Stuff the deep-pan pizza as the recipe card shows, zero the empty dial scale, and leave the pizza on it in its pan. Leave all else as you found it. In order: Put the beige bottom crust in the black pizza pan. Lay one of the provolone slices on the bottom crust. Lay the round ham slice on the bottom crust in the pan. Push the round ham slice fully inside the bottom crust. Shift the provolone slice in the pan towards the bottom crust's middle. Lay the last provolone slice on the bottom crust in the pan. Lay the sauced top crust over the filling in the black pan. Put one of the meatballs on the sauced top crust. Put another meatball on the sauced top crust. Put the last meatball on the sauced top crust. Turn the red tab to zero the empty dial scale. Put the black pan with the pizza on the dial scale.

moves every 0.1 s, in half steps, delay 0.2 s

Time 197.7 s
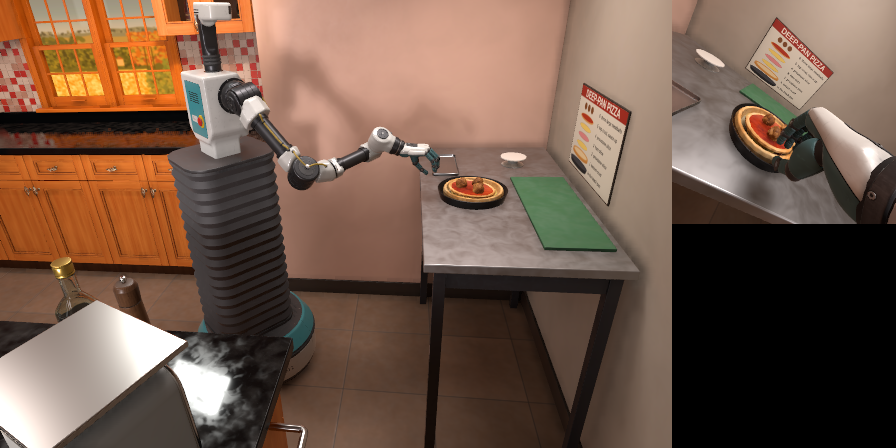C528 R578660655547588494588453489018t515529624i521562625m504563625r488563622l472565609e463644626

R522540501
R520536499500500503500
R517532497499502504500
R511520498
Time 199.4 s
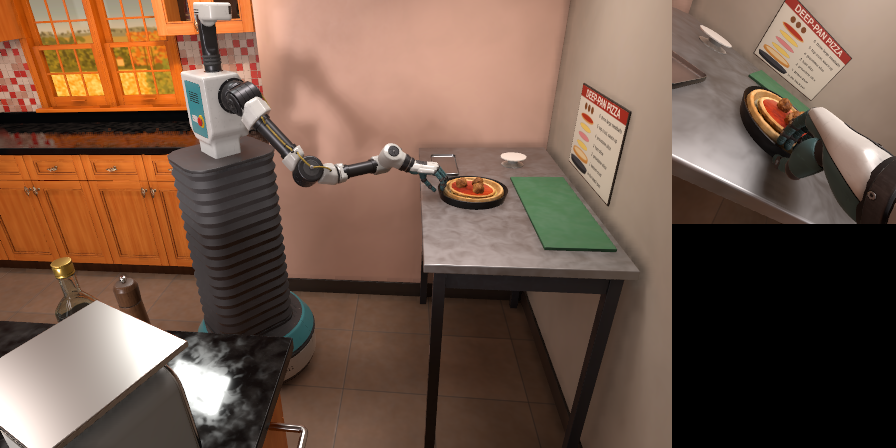C528 R586678654542591494590458490015t515531624i521562625m504561624r488563622l472565609e466648638

hold
Rm499503502
R499500502
Rm499504502
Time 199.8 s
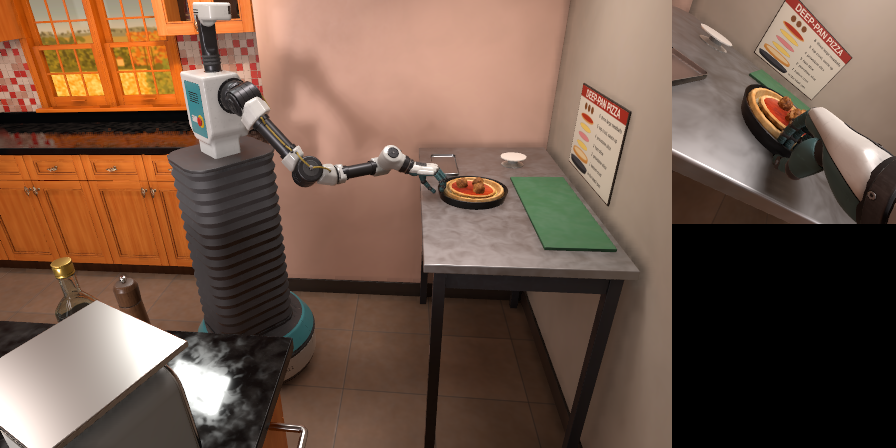C528 R586679654542590494590457490015t515531624i521563625m504561624r488563622l472565609e466648639

Rt500505500i500496500m500497501r500495500l500494500
Rm500496500
Ri500496500m500495500r500495500l500494500
Rt500504500i500496500m501500500r500500499l500494500
Rt500504500i500496500m500501500l500494500
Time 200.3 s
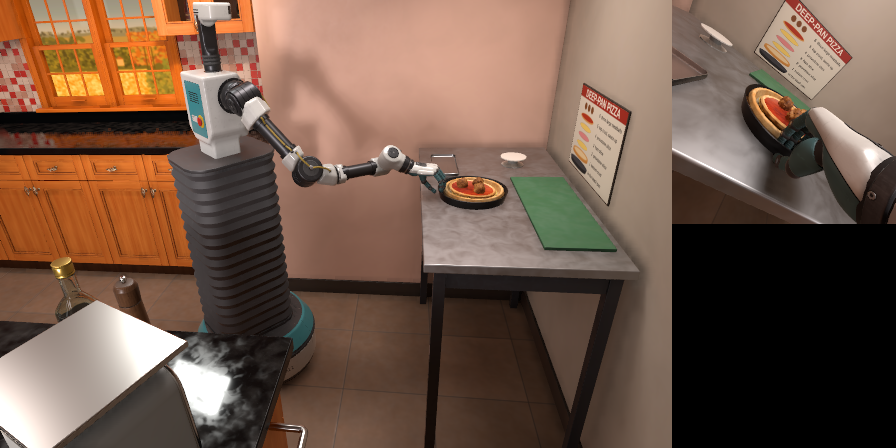C528 R586679654542590494590457490010t515534624i521560625m504559625r488560622l472561609e466648639

Rt500504500i500499500r500501500l500499500
Rt500504500i500501500m500501500
Rt500504500r500501500
Rt500505498i500495499m500499500r500499500l501497499
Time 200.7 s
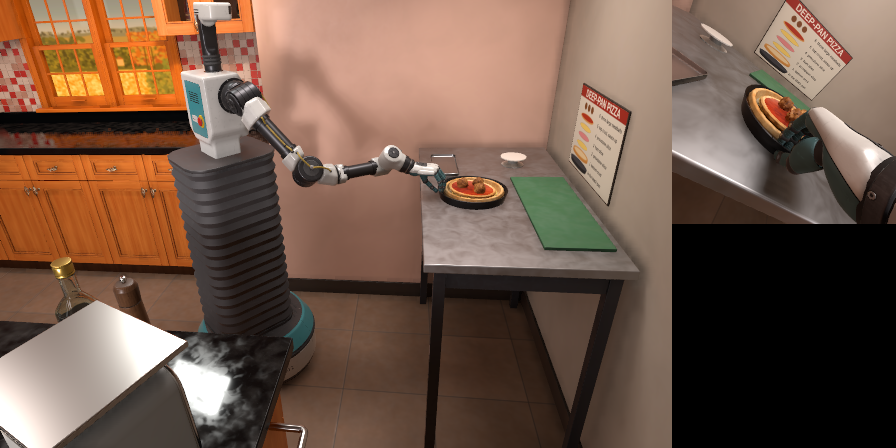C528 R586679654542590494590457490003t515539624i521558626m504557625r487560621l472558610e466648639

Rt501512495i500490497m500496499r500498499
Rt502518491i499486495m500494497
Rr500497499
Rm501495498l500497499
R493498500r500498500
R476498503t501517493
R457496506m500495498
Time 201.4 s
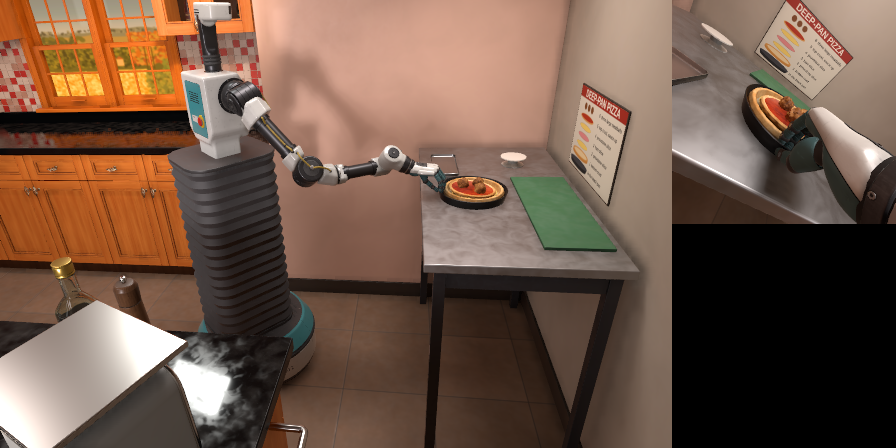C528 R586679654542590494590457490000t516543623i520557625m504556624r487559621l472558610e466648639

R441496507
R434496507t501516493i500487495r501497499
R434496507
R435496508
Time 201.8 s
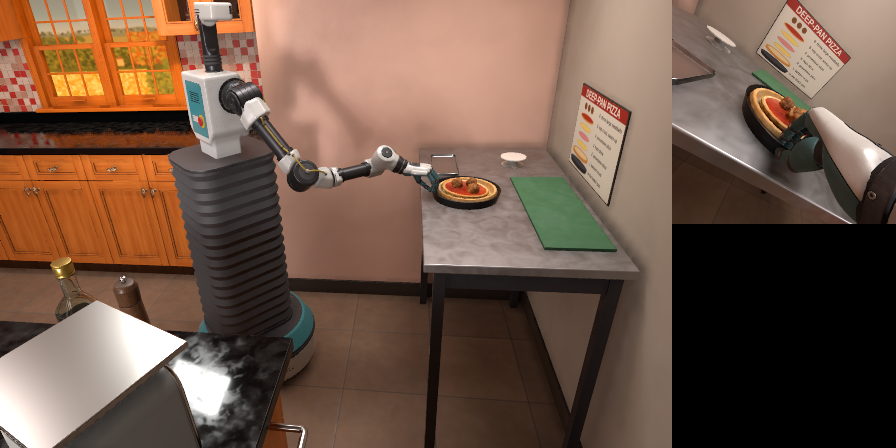C528 R578679655542590494590457490000t516543623i520557625m504557625r487559622l472558610e461650634

R438496508
R438496508
R437496507
R438496508
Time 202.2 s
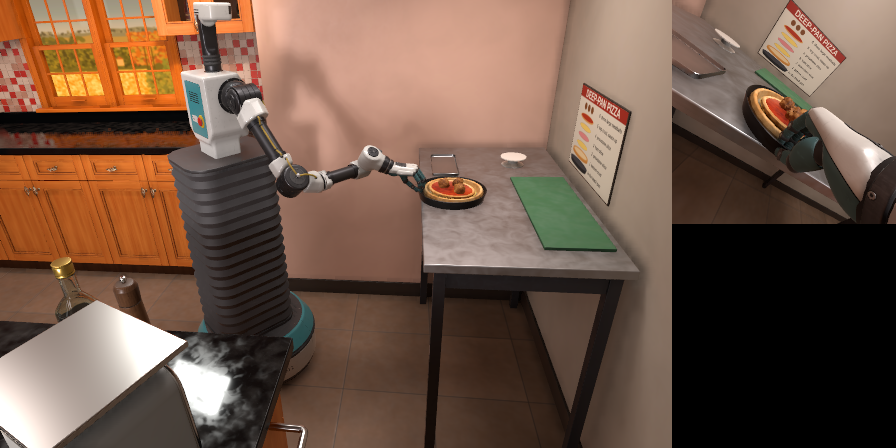C528 R566679657542590494590457490000t516543623i522557626m504556625r488558621l473557609e453651625

R438496508
R440496509
R448496507
R458496507
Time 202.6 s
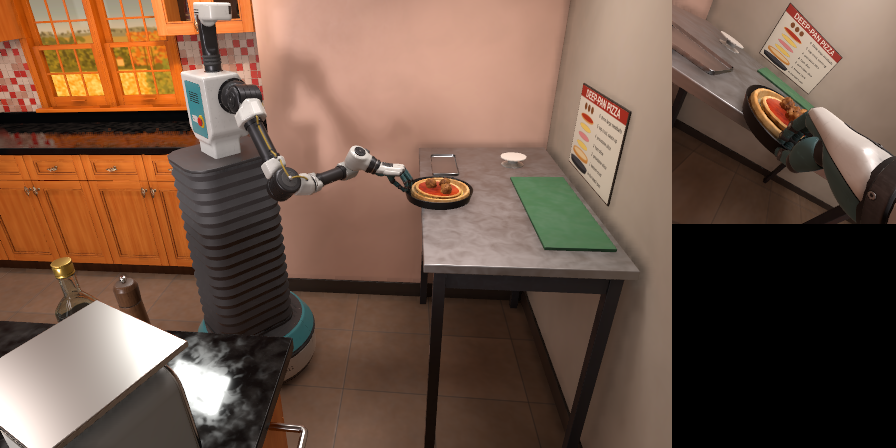C528 R554679658542591494590457490000t516543623i522557626m504556625r488558621l473557609e446650618

R473496503
R486496502
hold
R498496503
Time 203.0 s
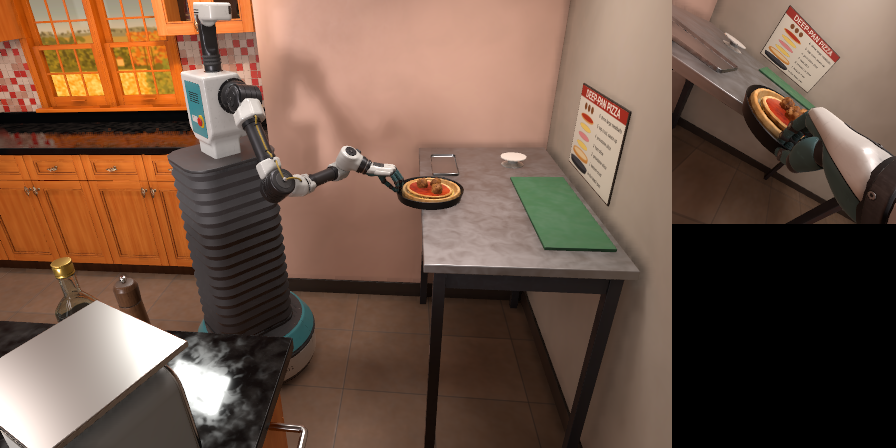C528 R547679659542591494590458490000t516543623i522557625m504556625r488558621l473557609e441650614

hold
hold
hold
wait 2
R502496501
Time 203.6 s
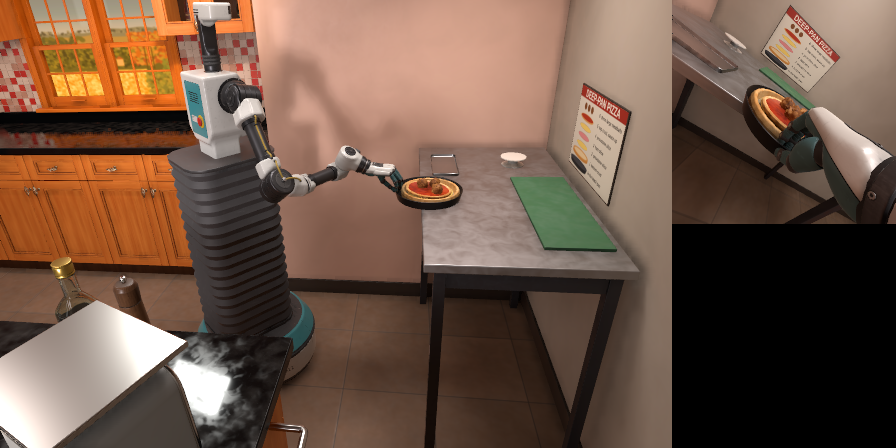C528 R546679659542591494590458490000t516542623i522557625m504556625r488558621l473557609e441650614

hold
hold
R500496503
hold
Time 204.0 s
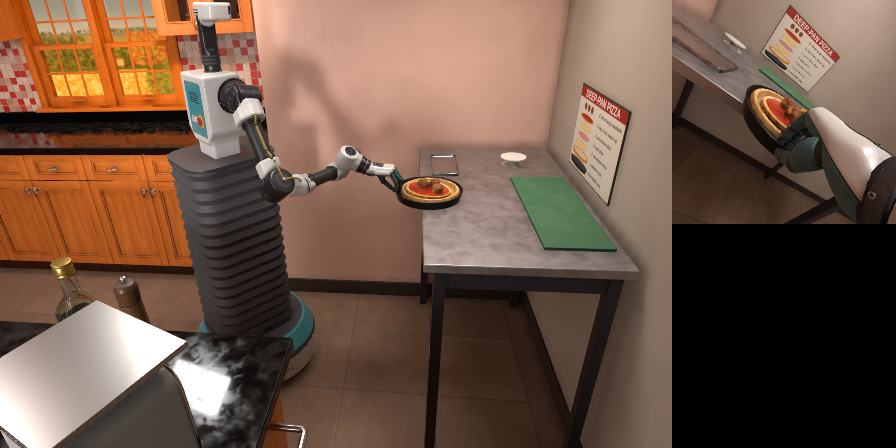C528 R547679659542591494590458490000t516542623i522556625m504556625r488557621l473556609e441650614

hold
Rt500509497i499494498m500498499r500499500l499500500
R499494502t499500500i500499500m500499500r500501500l500501500
R499492502t500498500i500502500m500502500r500502500l500502500
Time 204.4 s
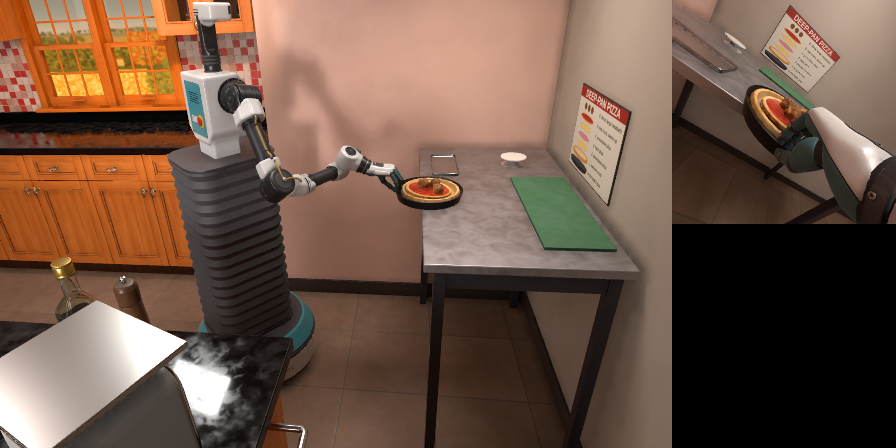C528 R547679659542591494590458490000t516542623i522556625m504556625r488557621l473556609e441650614

R499492502t500496500i500504500m500504500r500504500l500505500
Rt500493500i500507500m500508500r500505500l500507500
R499492502t499491500i500505500m500505501l500507500
R496476502t499494501
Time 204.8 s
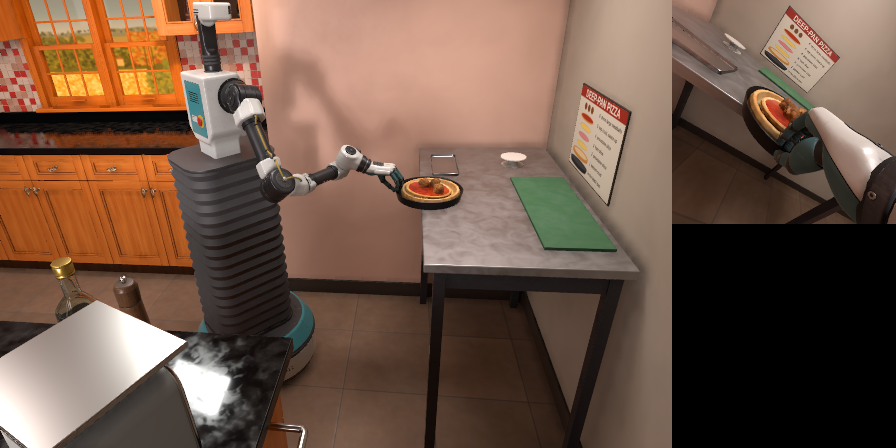C528 R547678659542591494590458490005t516538624i521559625m504558625r488560621l473560609e442649614

R493460503t499497500m500502501
R490452503m500501500
R492454504
R495466504
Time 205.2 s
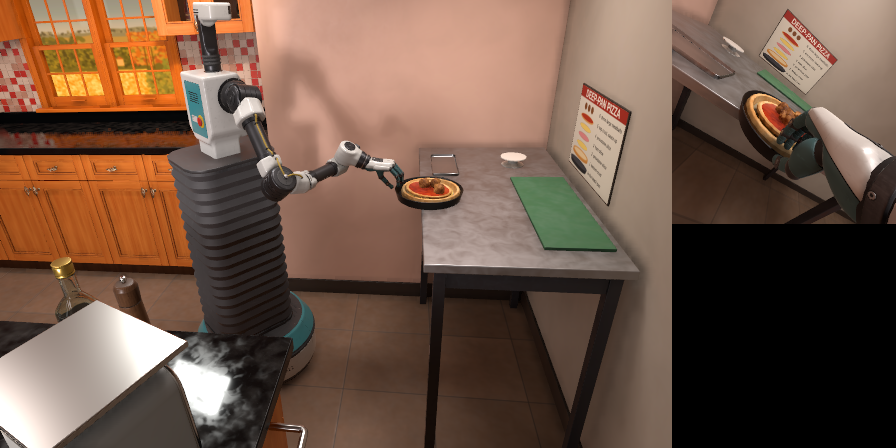C528 R546673659542591494590458490017t515531624i521563625m504563626r488563621l473565609e443647612

R498482503
R499494502
hold
hold
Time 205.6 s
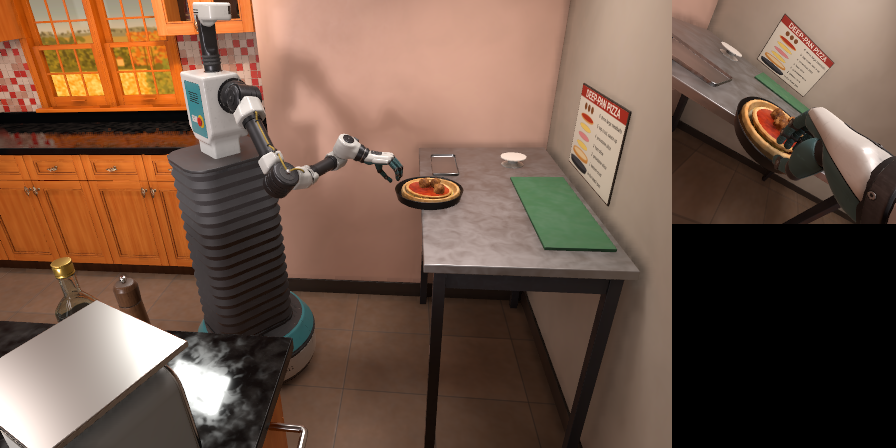C528 R545667659542591494590458490017t515531624i521563625m504563625r488563621l473565609e446642608

hold
R482494502483494500500t500487500i500512500m500512500r500510500l500511500
R464490502460488501500t500475500i499522500m500524500r500525500l499523500
R450488501443484501500t500474500i499524500r500524501l499524499
R446488501434484503500i500517500m500516500l500516498
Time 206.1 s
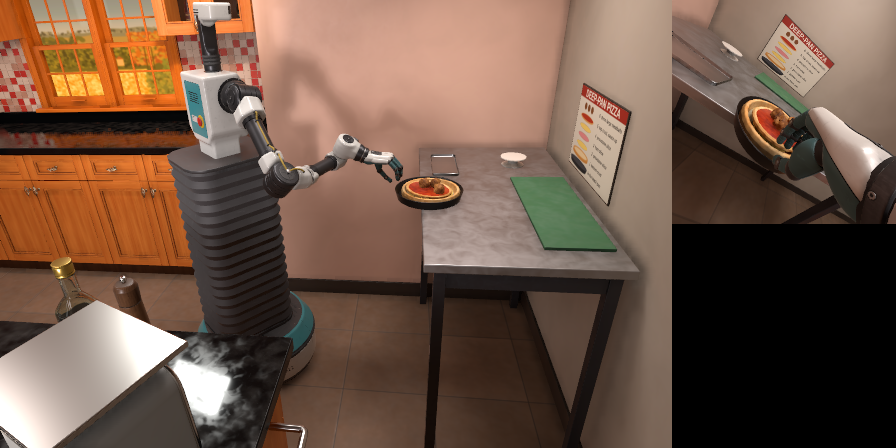C528 R544667659542590491590457493021t515529624i521565626m504565625r488565621l473567609e446642607

R447492502431482505500m500507500r500508500l501506499
R453496501430482509500m500504500
R459500503430482512500l500501500
R463502503430484512500
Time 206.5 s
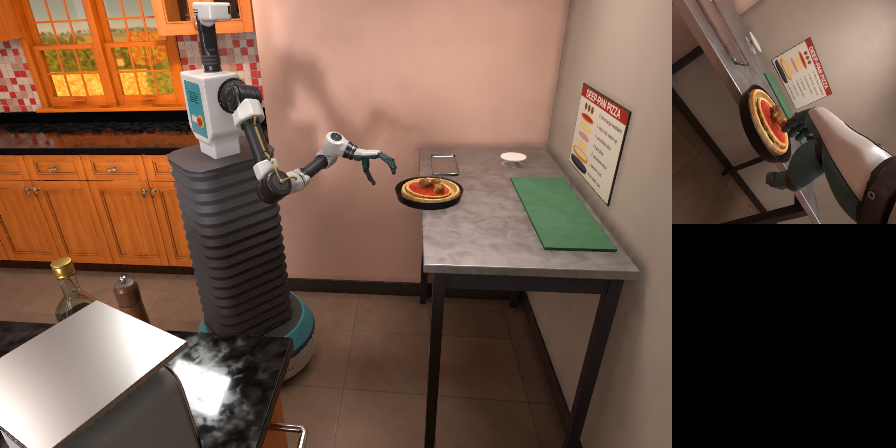C528 R534665657544580458590462522070t515504624i521590626m504589626r488589622l472591608e437653616

R468506504430484512500
R472508505429482514500
R477508508430482516500
R481510509430484519500
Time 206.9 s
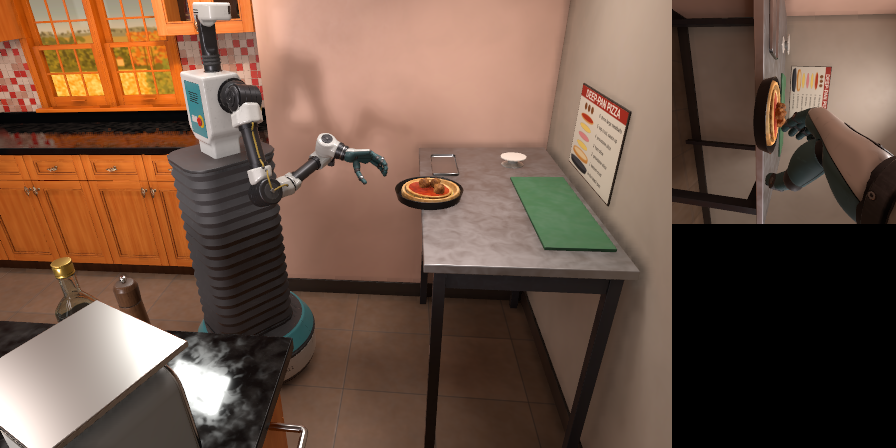C528 R526665657545555430588487546072t515503624i521590626m504590626r488591622l472592608e427663630

R486512510432484520500
R491514509433484522500
R497518510433484522500
R502520511432484523500
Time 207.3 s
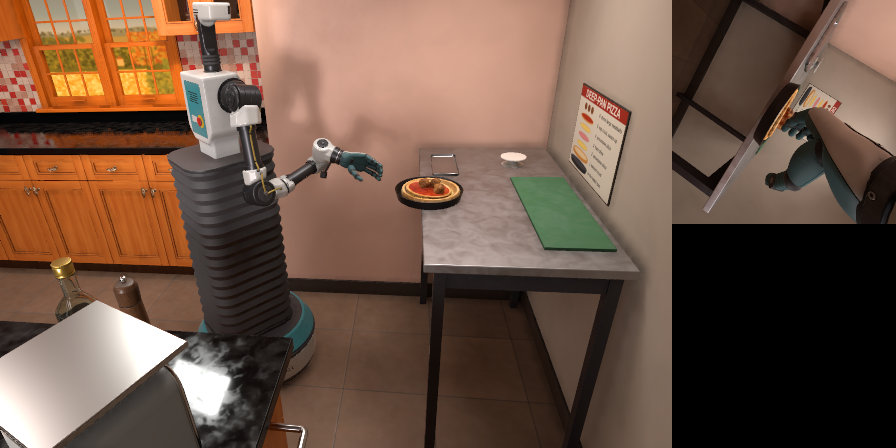C528 R522666658550522416581524554072t515503624i521590626m504590626r488591622l472592608e420667641

R506524512432484523500
R512526511434484524500
R519534511435484525500
R526538511434482527500
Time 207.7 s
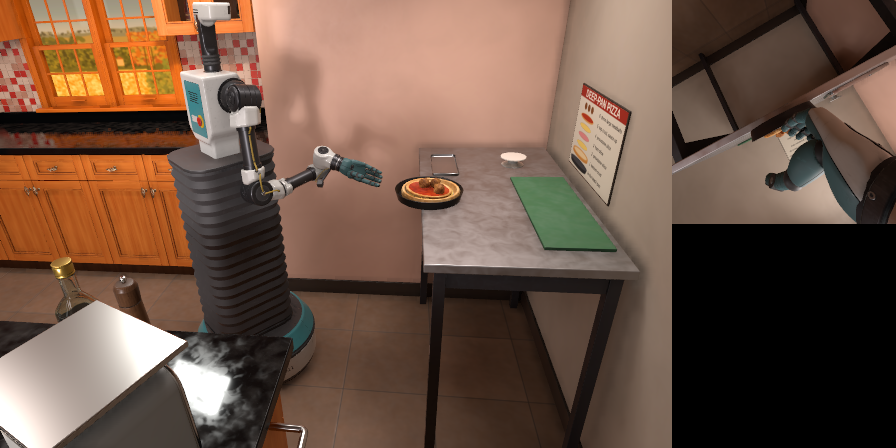C528 R523669660558490419568560542072t515503624i521590626m504590626r488591622l472592608e417668647

R532538510434482527500
R530536509437484524500
R526530508446486521500
R518522505461490517500
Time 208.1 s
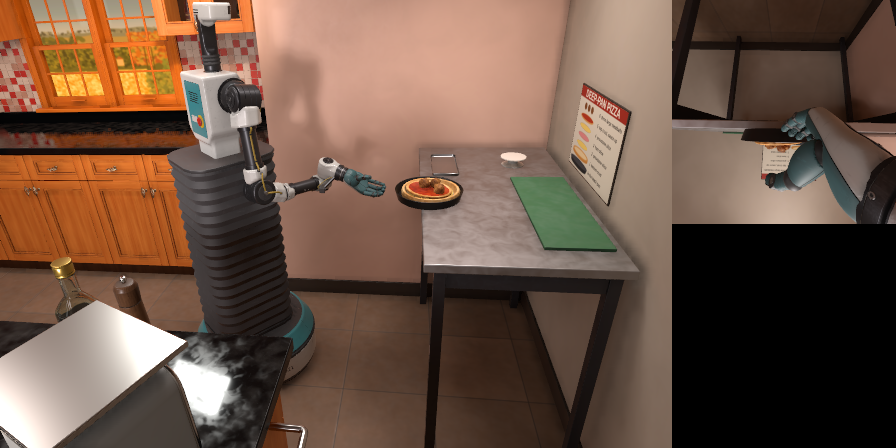C528 R529676662571468437551585515072t515503624i521590626m504590626r488591622l472592608e420669649

R509512504478494511500
R503504502489496505500
hold
hold
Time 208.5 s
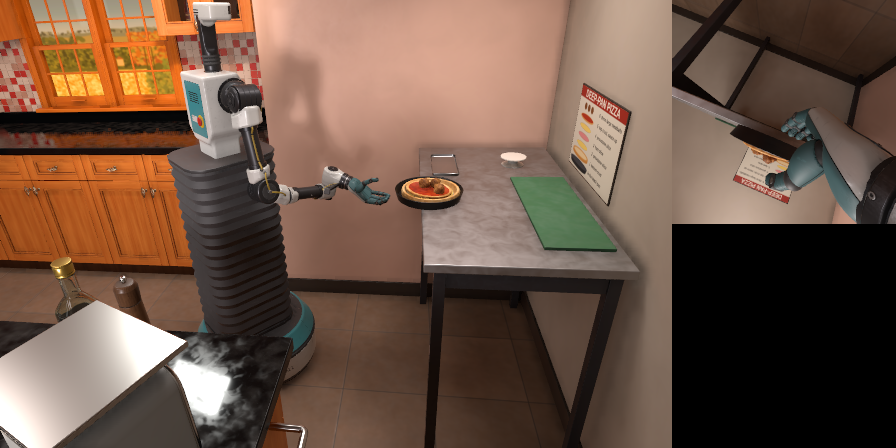C528 R533682664580461454540591491072t515503624i521590626m504590626r488591622l472592608e423668650

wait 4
R497498500
hold
hold
hold
R522496493
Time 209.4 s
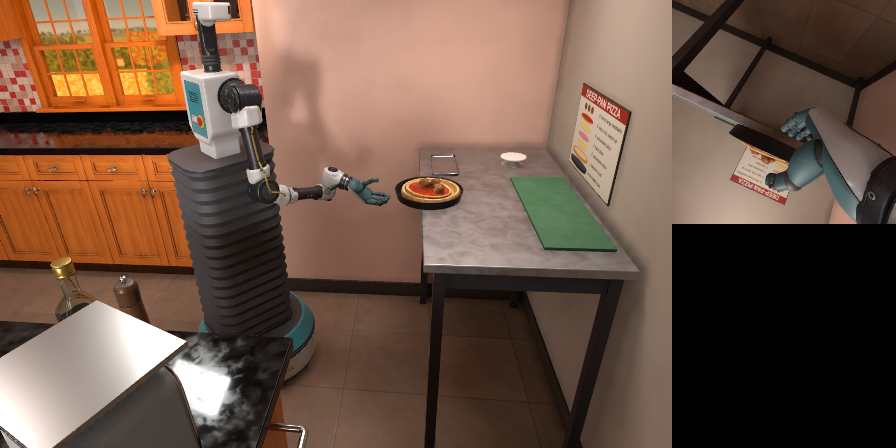C528 R533682664580461455539591491072t515503624i521590626m504590626r488591622l472592608e423668650

R546496486
R562494482
R563496481
R563494481
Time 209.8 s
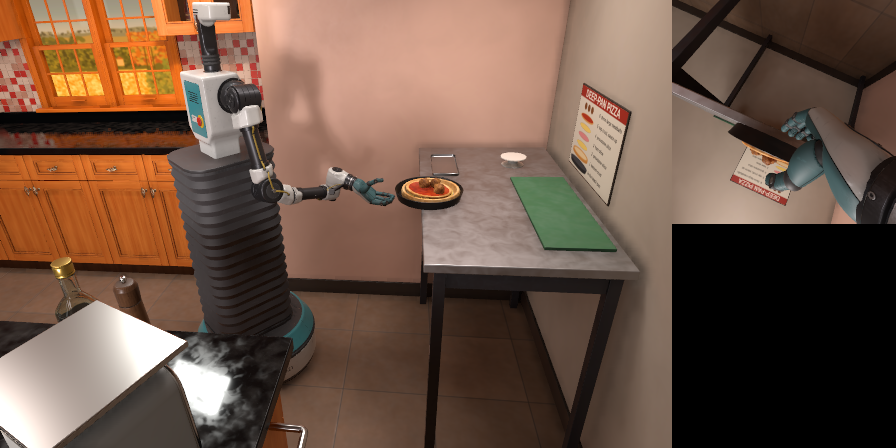C528 R539682662580461455539591490072t515503624i521590626m504590626r488591622l472592608e427668649

R560494481
R552494485
R544496487
R535496488
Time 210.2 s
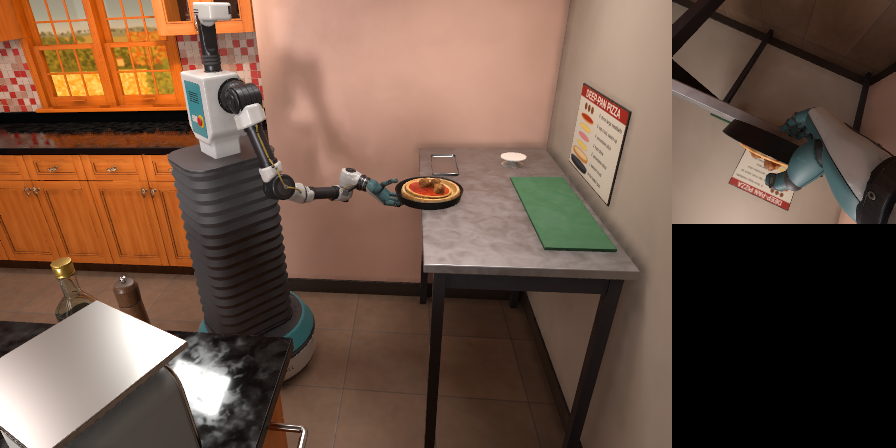C528 R552681657580461455539591490072t515503624i521590626m504590626r488591622l472592608e437665649

R527494490
R522492493
R518492495
R510488497
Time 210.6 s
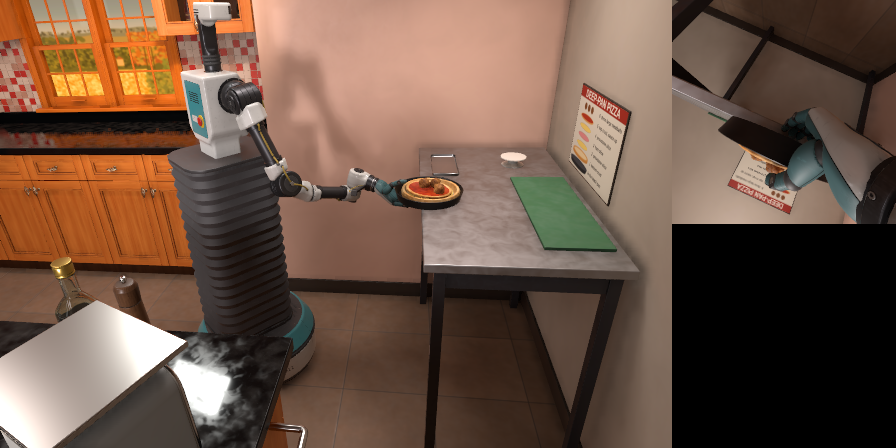C528 R560681655580461455539591491072t515503624i521590626m504590626r488591622l472592608e444663649

R504486498
R503486500r499500500
hold
hold
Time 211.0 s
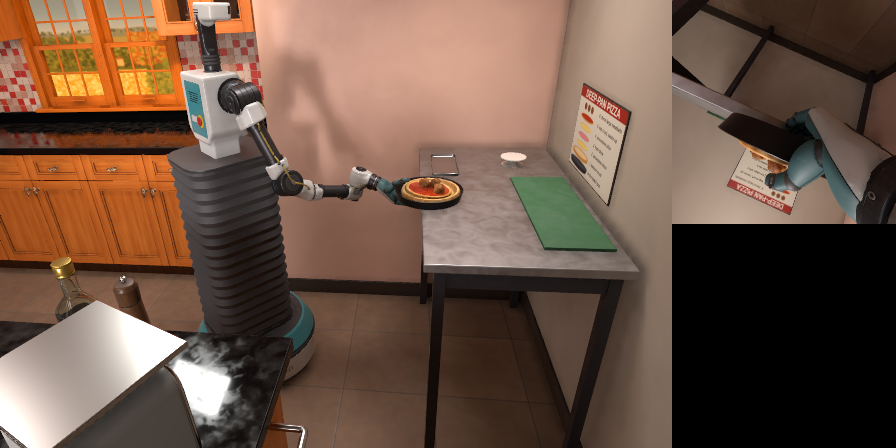C528 R561680654581461455539592491072t515503624i521590626m504590626r488591622l472592608e446662649

hold
R496492502
R492490501
R492492501r499501500
hold
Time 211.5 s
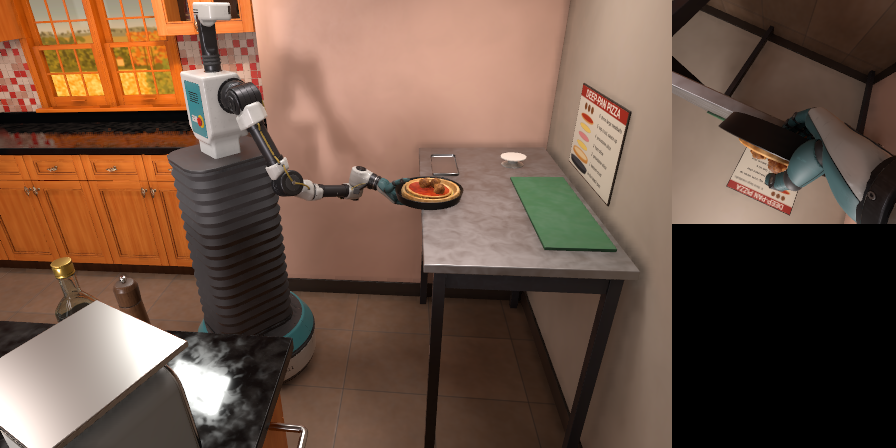C528 R561679654581461455539592491072t515503624i521590626m504590626r488591622l472592608e446662649

hold
Rr501500500
hold
R497498500t500513501i500490500m500488500r501488500l500488501
Rr500488500
Rt500512500i500490500m500496500r500493500l500487500
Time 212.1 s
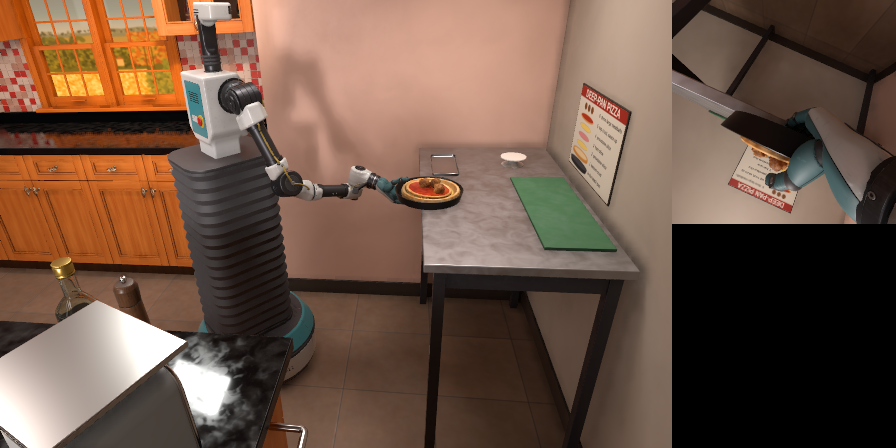C528 R560678654580461455539591491072t515503624i521590626m504590626r488591622l472592608e445663648

Rt500509499i500503499m500504499r500504500l500489500
Ri499496500m500495499r500498500l500499500
Rt501517497i499487499m500491499r500496499
Rt502527493i499481498m500487498r500496500
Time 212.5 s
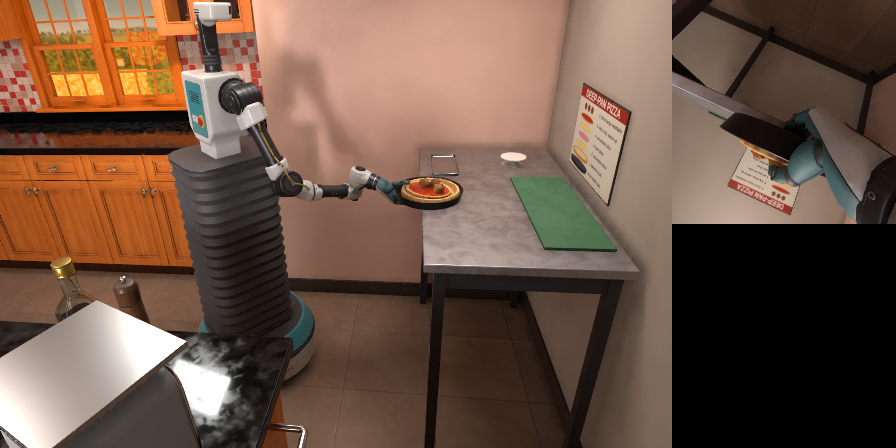C528 R560679654581461455539592490053t515516625i521583626m504586626r488585622l473580609e445663649

Rt502523493r500495500l500497500
Rt502522494i500477496m500483497r500494500l500495501
Rt501513496i500476495m501482497
Rt500510498
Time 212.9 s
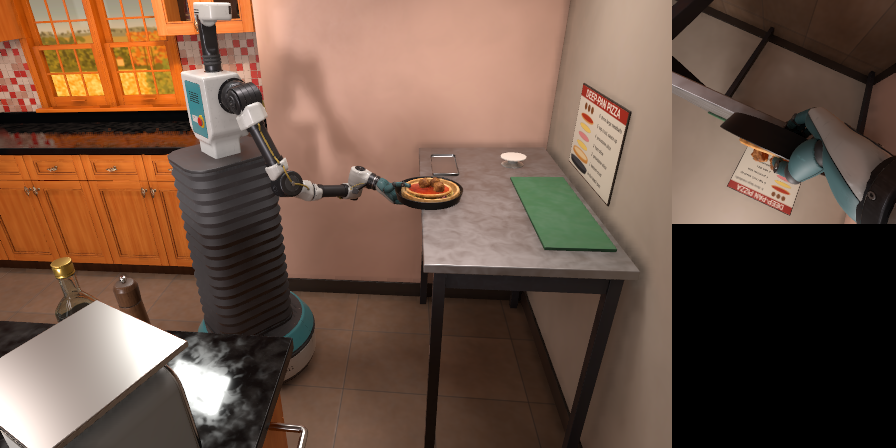C528 R560679654581462455538592491034t516534621i521581626m504584625r488585622l473581609e445663649

Rr500494499l500497500
hold
R497486500
R497478500
R498468499
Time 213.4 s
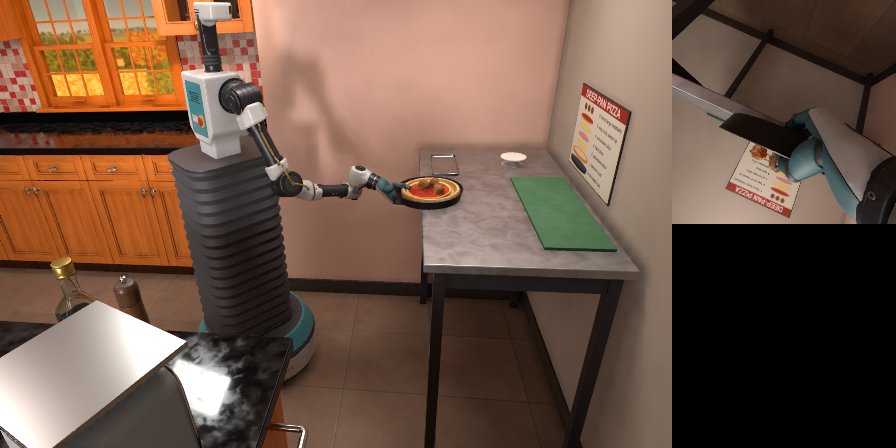C528 R560680655581463455537592491029t516536620i522579626m504582626r488583622l473579609e445663649

R500460500
R498458499t500509498m500483496r501494499l500496500
R498454499
R500454497499500492500
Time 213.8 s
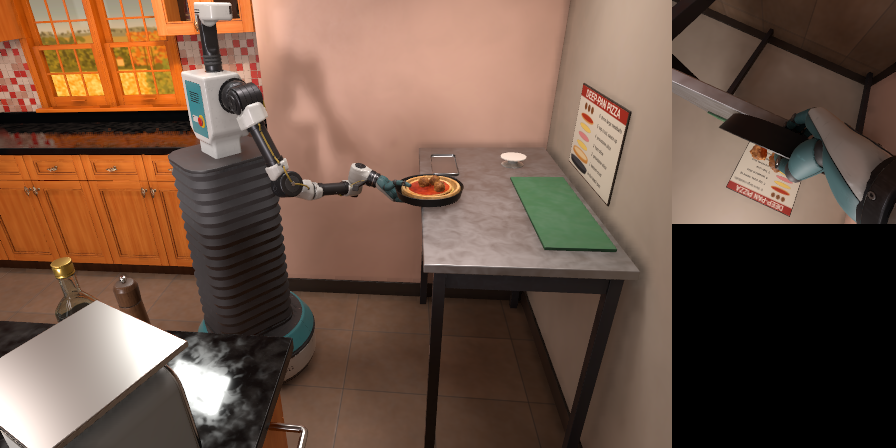C528 R561676655581464455537593491029t516536620i522579626m504582626r487583622l473580609e445663648

R498464499498500489500
hold
R497488500
hold
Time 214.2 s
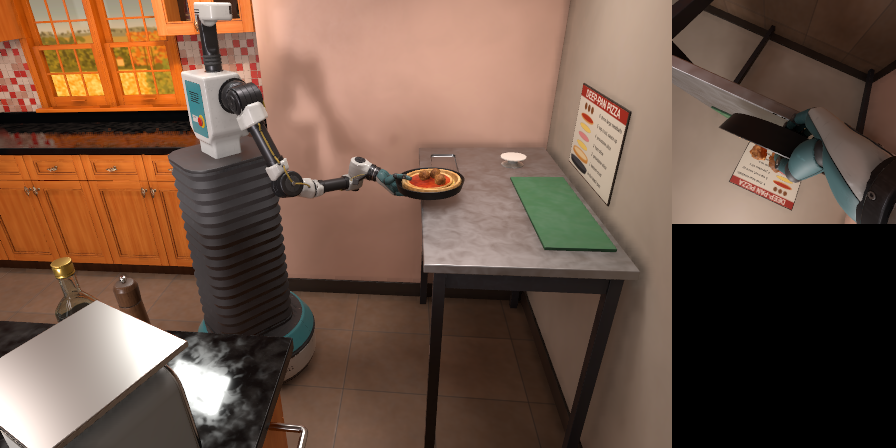C528 R561670654581462455538592491030t516536620i522579625m504582626r488582621l473579609e445662646

Rt499508498l501496500
hold
hold
hold
R497488500499500492500
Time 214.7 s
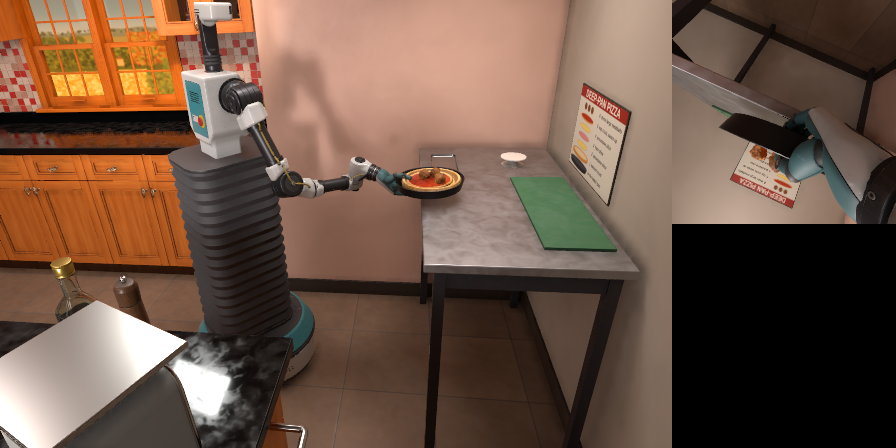C528 R561670654581462455538592491030t515535620i522579625m504582626r488582621l473579609e445662646

R496486499
Rt500507499m500483495l500496500
hold
hold
R496466499501500491500
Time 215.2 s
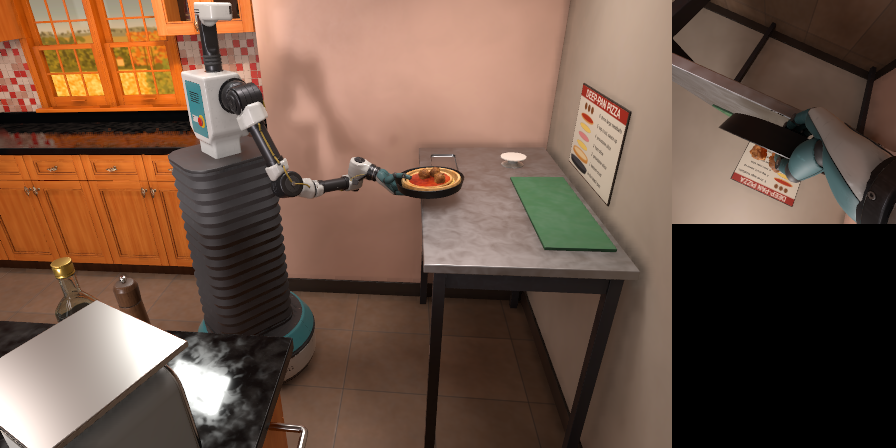C528 R561669654581461455539592491030t515535620i522579625m504582626r488582621l473579609e445662646

R496444499503500490500
R496424499504500488500
R497424498504502488500
R496422499502502487500
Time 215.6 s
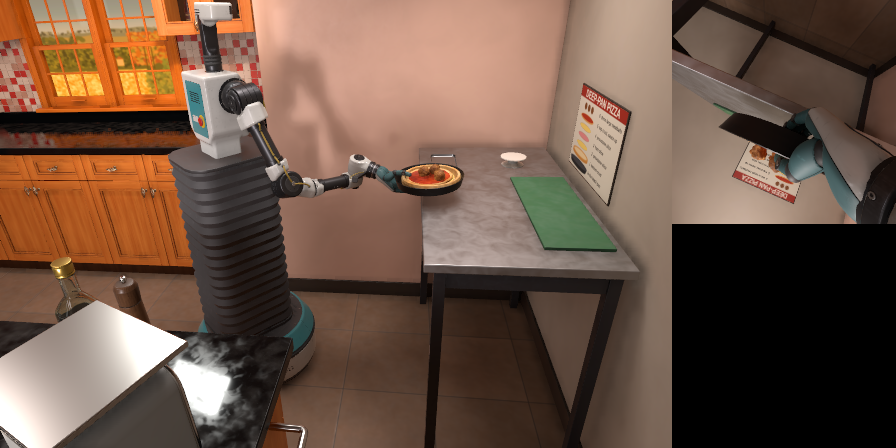C528 R560665654580461455540591492030t515534621i522579625m504581626r488582621l473579609e445662645

R497420500501502488500
R498412503501504491500
R498404503500508493500
R497400505500510493500
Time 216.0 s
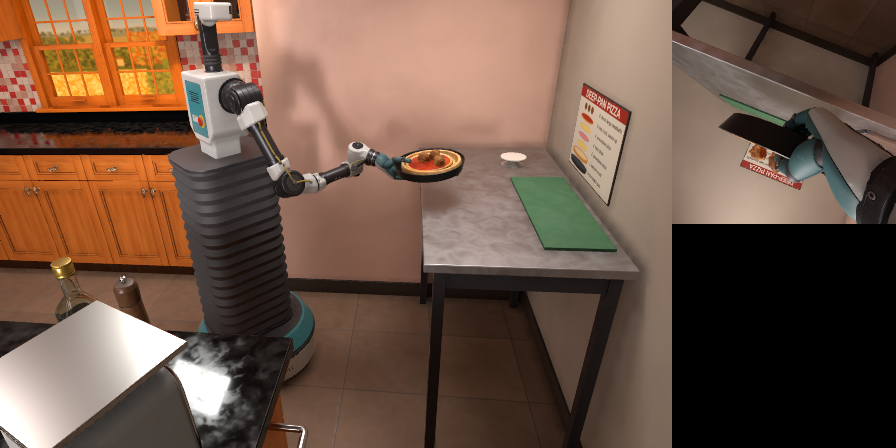C528 R560651654578459453543590494031t515534621i522579625m504581626r488582621l473579609e448661643

R497400505497508493500t502508498r500494500l500495500
R498400506497508493500
R497400505500508493500
R497400505500508493500
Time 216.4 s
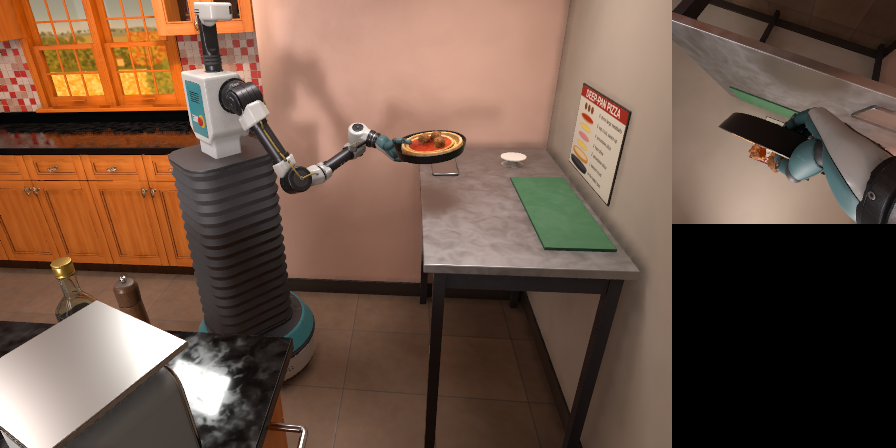C528 R560633655576459449543590492030t515534621i522579625m504581625r488582621l473578609e454658647

R497400505499508492500
R497402505497508493500
R495402507497508493500
R497404505500508493500
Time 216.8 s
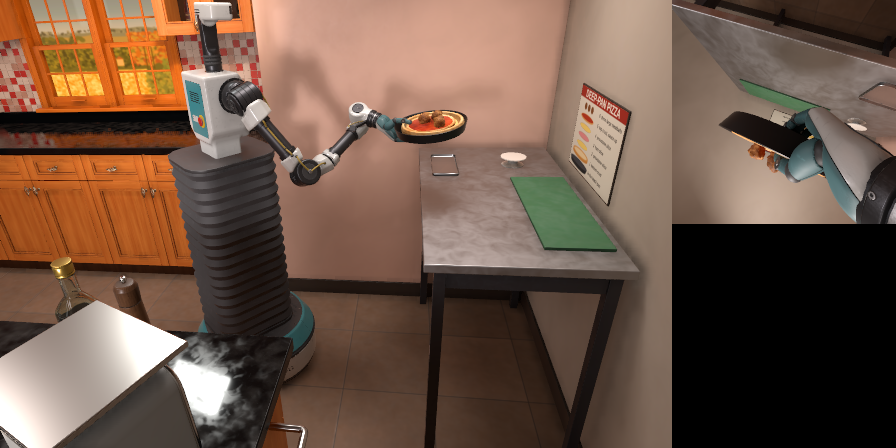C528 R560615656573459445543590490030t516535621i522579625m504581625r488581622l473577609e463654654

R497408505500508493500
R498424503497506493500
R498444503497504493500
R496466502
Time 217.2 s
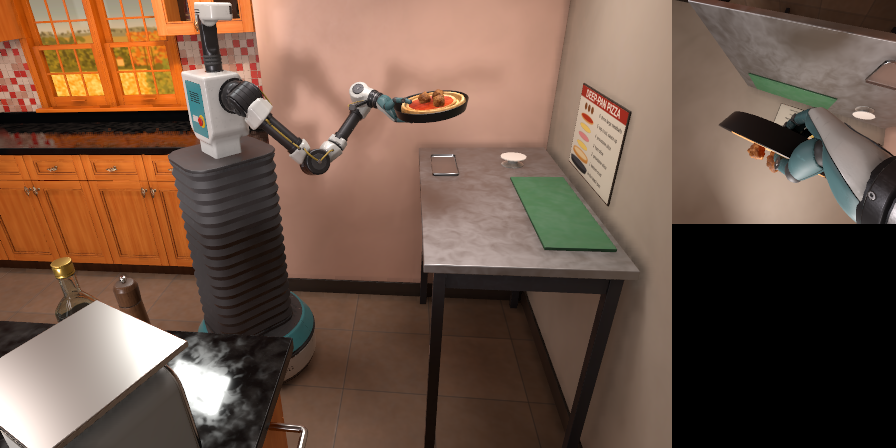C528 R560597657569459441542590488030t516535621i522579625m504581625r488581622l473577609e472647663

R496480499
R496488499
hold
hold
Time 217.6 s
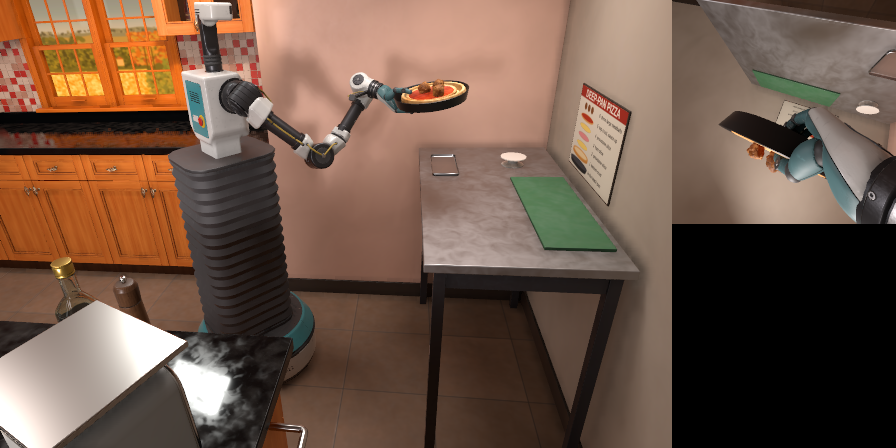C528 R560591657568459439542590487030t516535621i522579625m504580625r488581622l473577609e475643667

hold
Rt500508499i498478495r500494499l500496500
hold
R496490499496500495500
hold
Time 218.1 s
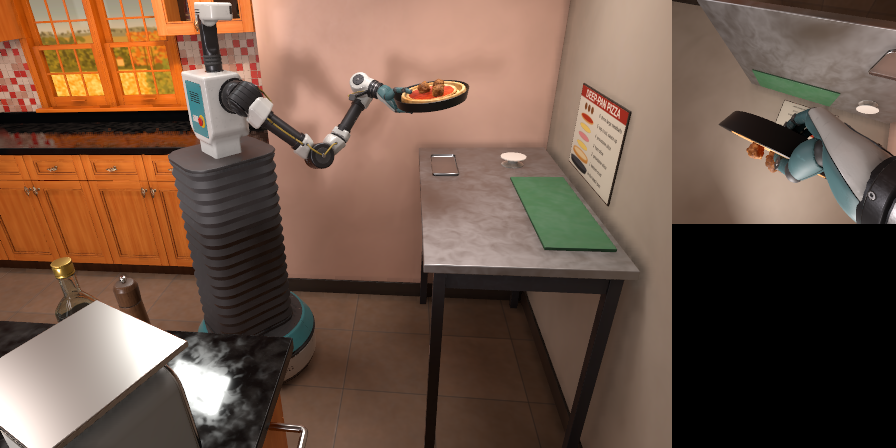C528 R560591657568459439542590487030t516534621i521579625m504580625r488581621l473577609e475643667

hold
R494490501
B500500499
B501499498
